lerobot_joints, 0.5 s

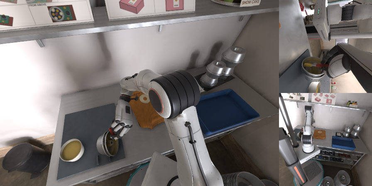R joints -53 37 97 -99 -126 17, 161 427 1003, -67 35 -65, -57 -81 15, 7, tips 20 51 176, 34 78 178, 9 79 179, -14 61 79, -31 59 72. Torso joints 583. Base. Head 26 50. Camera 10 192 1645, 58 28 -77, 44 -90 0
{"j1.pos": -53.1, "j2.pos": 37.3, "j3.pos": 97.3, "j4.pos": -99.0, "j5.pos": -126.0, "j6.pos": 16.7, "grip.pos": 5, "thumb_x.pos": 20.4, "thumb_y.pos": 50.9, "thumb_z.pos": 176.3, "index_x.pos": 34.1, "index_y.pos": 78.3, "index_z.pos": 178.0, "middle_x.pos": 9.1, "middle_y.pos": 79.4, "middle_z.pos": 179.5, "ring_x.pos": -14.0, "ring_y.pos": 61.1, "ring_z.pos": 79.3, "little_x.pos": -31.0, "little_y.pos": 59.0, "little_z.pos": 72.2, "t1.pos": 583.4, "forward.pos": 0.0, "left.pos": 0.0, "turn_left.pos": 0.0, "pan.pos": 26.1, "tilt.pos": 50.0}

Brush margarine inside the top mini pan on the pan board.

{"j1.pos": -55.5, "j2.pos": 47.1, "j3.pos": 79.5, "j4.pos": -90.8, "j5.pos": -134.5, "j6.pos": 28.9, "grip.pos": 0, "thumb_x.pos": 25.7, "thumb_y.pos": 78.5, "thumb_z.pos": 166.4, "index_x.pos": 30.1, "index_y.pos": 61.6, "index_z.pos": 171.1, "middle_x.pos": 8.3, "middle_y.pos": 68.4, "middle_z.pos": 174.2, "ring_x.pos": -14.2, "ring_y.pos": 61.4, "ring_z.pos": 78.9, "little_x.pos": -30.3, "little_y.pos": 58.7, "little_z.pos": 72.3, "t1.pos": 583.5, "forward.pos": 0.0, "left.pos": 0.0, "turn_left.pos": 0.0, "pan.pos": 26.1, "tilt.pos": 50.0}
